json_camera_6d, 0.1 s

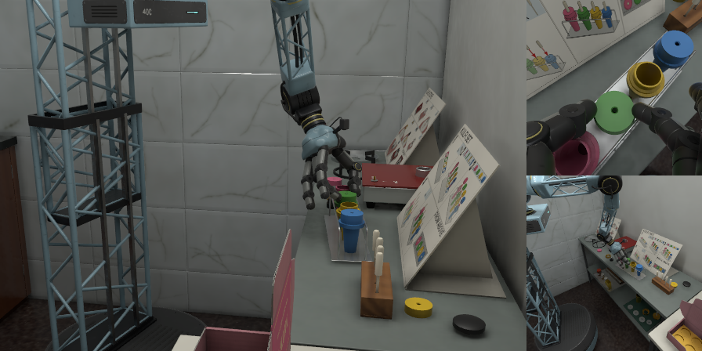R 201 37 1422, 38 88 -29, -79 14 -60, 41, tips 0 -33 175, 30 96 176, 0 32 178, -30 96 176. Camera 527, 0 -96 -27
{"arm": {"position": [0.201, 0.037, 1.422], "rotation": [0.488, -0.453, -0.745, -0.785, 0.144, -0.602], "gripper": 0.041, "thumb": [0.000, -0.033, 0.175], "index": [0.030, 0.096, 0.176], "middle": [0.000, 0.032, 0.178], "ring": [-0.030, 0.096, 0.176]}}

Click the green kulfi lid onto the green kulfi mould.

{"arm": {"position": [0.200, 0.038, 1.422], "rotation": [0.492, -0.447, -0.747, -0.785, 0.145, -0.603], "gripper": 0.026, "thumb": [0.000, -0.015, 0.170], "index": [0.030, 0.095, 0.176], "middle": [0.000, 0.002, 0.168], "ring": [-0.030, 0.095, 0.176]}}
